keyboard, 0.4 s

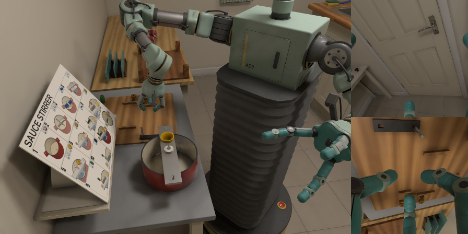R -131 627 876, -25 94 22, -86 -32 39, 37, tips 0 -27 147, 23 13 146, -22 13 146. L 228 394 345, -88 7 -47, -47 -7 88, 142, tips 0 82 147, 71 -41 147, -71 -41 147. Base. Camera 788, -2 62 79, 100 3 0

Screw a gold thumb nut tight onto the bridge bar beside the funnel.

R> a31 f23 w68 q7
